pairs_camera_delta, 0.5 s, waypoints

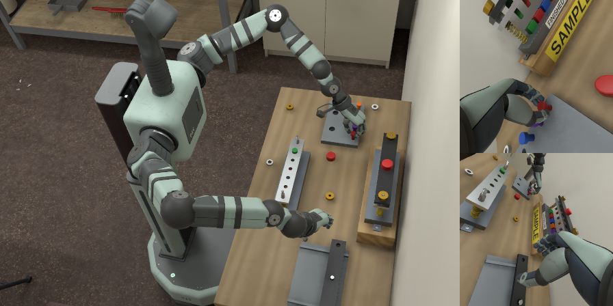R 240 221 1455, 12 61 79, 72 -60 35, 58, tips 13 4 105, 17 74 105, 3 75 106, -10 75 102. L 433 -72 1787, 12 61 78, -85 -34 40, 16, tips 13 -25 104, 20 -53 105, 5 -54 105, -8 -34 55. Base. Camera 1461, -13 -61 -78

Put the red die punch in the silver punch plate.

R: position x=+0 y=+0 z=+0 grip=+1 thumb thumb_x=+0 thumb_y=+0 thumb_z=+0 index index_x=+0 index_y=+0 index_z=+0 middle middle_x=+0 middle_y=+0 middle_z=+0 ring ring_x=+0 ring_y=+0 ring_z=+0 | L: position x=+0 y=+0 z=+0 grip=-16 thumb thumb_x=+1 thumb_y=-11 thumb_z=-3 index index_x=-1 index_y=+6 index_z=-1 middle middle_x=+0 middle_y=+5 middle_z=-1 ring ring_x=+0 ring_y=+0 ring_z=-2 | base forward=+0 left=+0 turn_left=+0.0
